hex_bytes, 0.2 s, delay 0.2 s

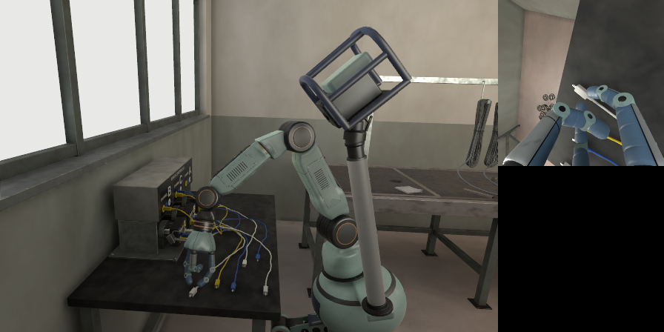R -150 562 816, -12 91 -39, 28 41 87, 29, tips 0 28 102, 17 9 147, -17 10 147. Base. Camera 599, 1 24 97, 100 -3 0

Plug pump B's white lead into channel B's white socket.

80180B845800800800CC6800800800800800800800800800800800800
